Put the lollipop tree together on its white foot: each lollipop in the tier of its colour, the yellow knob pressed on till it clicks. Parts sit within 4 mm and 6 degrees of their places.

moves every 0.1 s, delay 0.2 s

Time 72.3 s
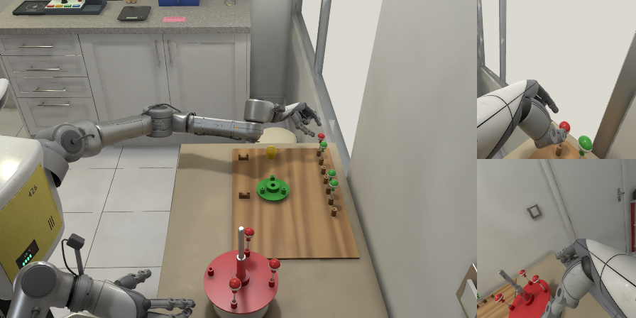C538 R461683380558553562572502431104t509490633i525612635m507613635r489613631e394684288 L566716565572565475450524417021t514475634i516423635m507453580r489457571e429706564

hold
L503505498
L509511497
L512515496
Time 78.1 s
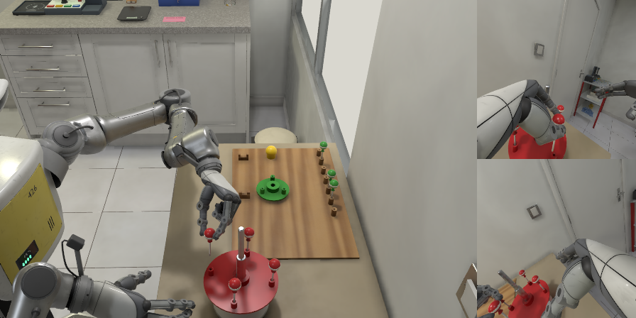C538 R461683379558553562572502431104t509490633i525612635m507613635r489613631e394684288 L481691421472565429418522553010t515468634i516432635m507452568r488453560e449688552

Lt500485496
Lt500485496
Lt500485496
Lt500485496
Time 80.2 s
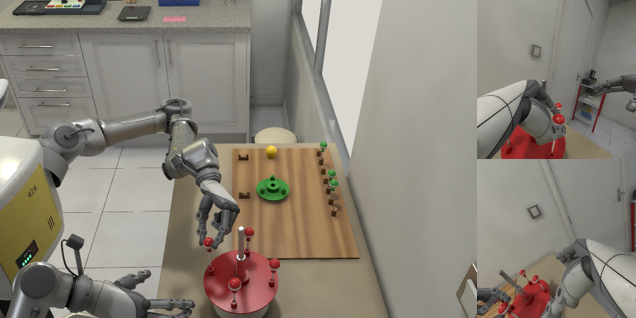C538 R461683380558553562572502431104t509490633i525612635m507613635r489613631e394684288 L481694420475563426420529552010t515468634i516432635m507452568r488453560e447694553

L499504500t500485496
L499509499t500485496
L499511499t500485496
L499510499t500485496
L499511500t500485496
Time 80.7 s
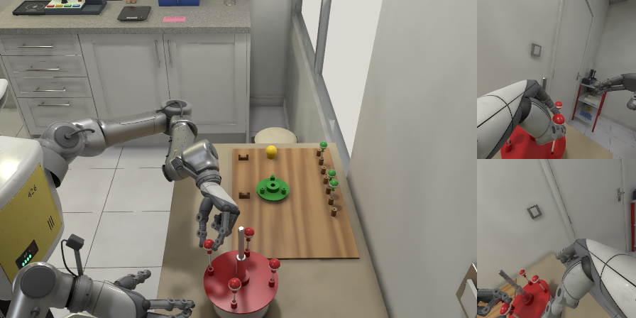C538 R461683380558553562572502431104t509490633i525612635m507613635r489613631e394684288 L481697420474563426420528552010t515468634i516432635m507452568r488453560e447697552

L499512500t500485496
L499507500t500485496
L498502500t500485496
Lt500485496
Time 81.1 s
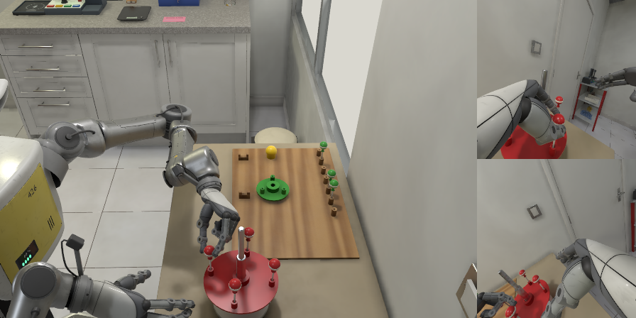C538 R461683380558553562572502431104t509490633i525612635m507613635r489613631e394684288 L481702420474563426420528552010t515468634i516432635m507452568r488453560e446700552

Lt500485496
Lt500485496
Lt500485496
Lt500485496
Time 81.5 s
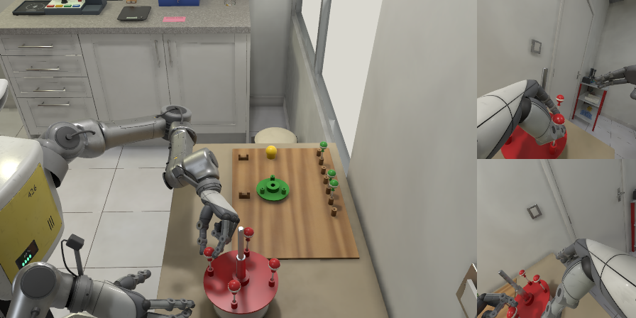C538 R461683380558553562572502431104t509490633i525612635m507613635r489613631e394684288 L480702420474563426420529552010t515468634i516432635m507452568r488453560e446700552

Lt500485496
Lt500489497i502510497
Lt500497499i501503499
Lt500501500i500499500
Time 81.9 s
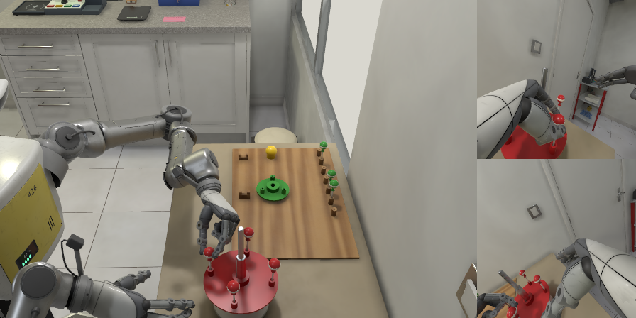C538 R461683380558553562572502431104t509490633i525612635m507613635r489613631e394684288 L480702420474563426420529552011t515468634i517431635m507452568r488453560e446700552

hold
Lt500501500
Lt500501500i500499500
Lt500503500i500497500
Lt499507500i500492500m500501504r500502503
Lt499509500i500490500m500501506r500501505
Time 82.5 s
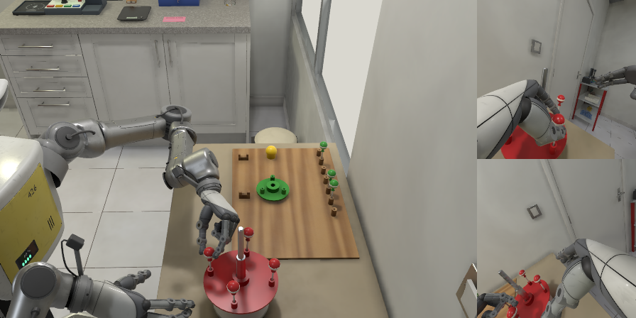C538 R461683380558553562572502431104t509490633i525612635m507613635r489613631e394684288 L480702420474563426420529552014t515471634i516429635m507452568r488453560e446700552

Lt498510500i500490500m500500506r500501506
Lm499500507r501501506
Li500497500m499500506r501501505
Lt500501500r500502504
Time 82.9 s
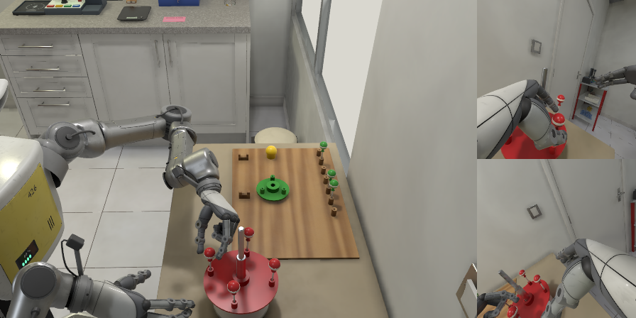C538 R461683380558553562572502431104t509490633i525612635m507613635r489613631e394684288 L480702420474563426420529552030t513481634i516417635m507452574r489455566e446700552

Lm500500502r500501502
L500497502
L502489508
L504480515
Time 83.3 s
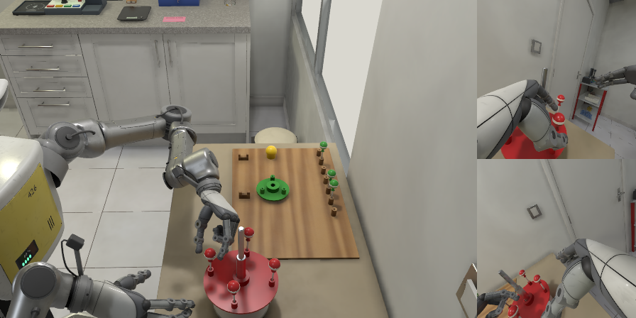C538 R461683380558553562572502431104t509490633i525612635m507613635r489613631e394684288 L480702420474563426420528552033t513483634i516416635m506453580r489457571e446700552

L507472524
L510470531500499500500e486452523
L515483541502496501500e477454527
L518500548503494502500e472462526
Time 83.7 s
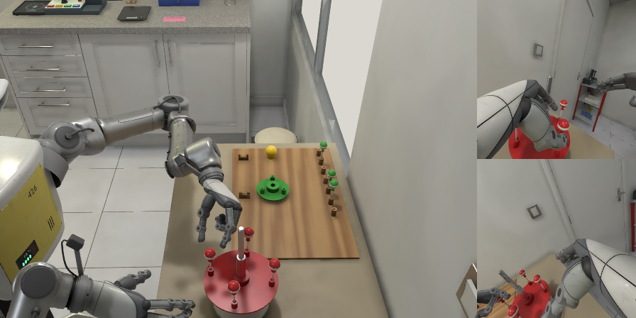C538 R461683380558553562572502431104t509490633i525612635m507613635r489613631e394684288 L483693427475563426420529552032t513483634i516416635m507453580r489456571e442685560

L520510551504493503500
L521514550504493503500
L521515550504493503500
L521515550504492503500
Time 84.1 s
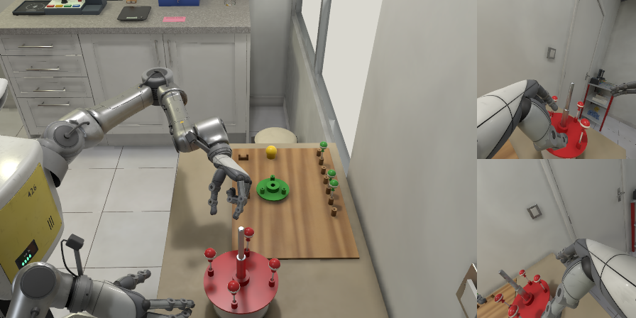C538 R461683380558553562572502431104t509490633i525612635m507613635r489613631e394684288 L492694448479565427414524546032t513483634i516416635m507453580r489456571e429670570

L521514550505492503500
L521515550505493503500
L521515550504493503500
L521515550504493503500
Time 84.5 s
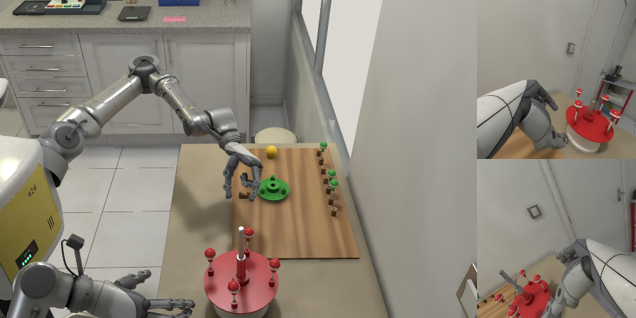C538 R461683380558553562572502431104t509490633i525612635m507613635r489613631e394684288 L502700469484568429409518537032t513483634i516416635m507453580r489456571e420665575

L521515550505492503500
L521514550505492503500
L521514550504492503500
L521514550504493503500e500503500
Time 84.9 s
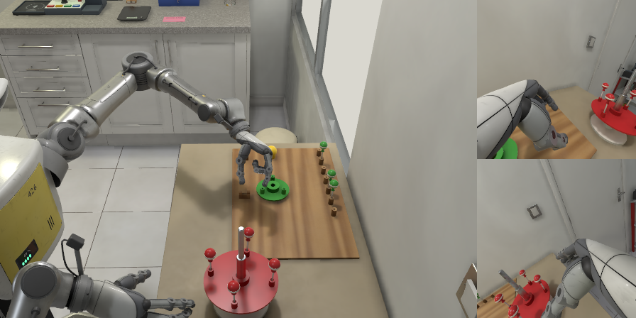C538 R461683380558553562572502431104t509490633i525612635m507613635r489613631e394684288 L511707491489571431405512527032t513483634i516416635m507453580r489456571e416665577

L521515550505493503500
L521517547505492503500
L518525539505491503500
L515532527505491503500
